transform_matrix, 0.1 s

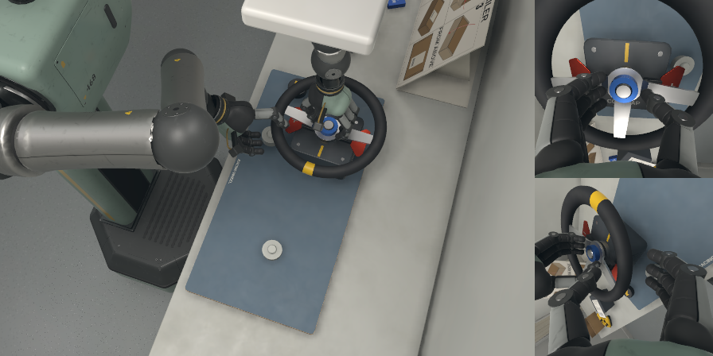R 435 61 179, 61 24 -76, -62 -45 -64, 66, tips 0 -43 145, 23 41 147, 0 41 147, -23 40 147. L 554 139 160, 6 -6 -100, -100 7 -6, 50, tips 0 34 145, 23 -33 146, 0 -34 147, -23 -33 147. Base. Camera 657 -437 1283, -16 33 -93, 94 32 -5
right matrix: 0.493 -0.621 0.609 0.435 -0.861 -0.450 0.238 0.061 0.126 -0.641 -0.757 0.179; gripper: 0.066; thumb: 0.000 -0.043 0.145; index: 0.023 0.041 0.147; middle: 0.000 0.041 0.147; ring: -0.023 0.040 0.147
left matrix: -0.070 -0.996 0.058 0.554 -0.996 0.067 -0.055 0.139 0.051 -0.061 -0.997 0.160; gripper: 0.050; thumb: 0.000 0.034 0.145; index: 0.023 -0.033 0.146; middle: 0.000 -0.034 0.147; ring: -0.023 -0.033 0.147
base: 0.000 0.000 0.000

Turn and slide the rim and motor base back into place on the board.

right matrix: 0.494 -0.621 0.608 0.446 -0.861 -0.449 0.240 0.067 0.124 -0.642 -0.756 0.165; gripper: 0.045; thumb: 0.000 -0.031 0.145; index: 0.023 0.030 0.147; middle: 0.000 0.030 0.147; ring: -0.023 0.029 0.147
left matrix: -0.071 -0.996 0.058 0.554 -0.996 0.068 -0.056 0.139 0.052 -0.062 -0.997 0.157; gripper: 0.051; thumb: 0.000 0.036 0.144; middle: 0.000 -0.033 0.147; ring: -0.023 -0.034 0.147
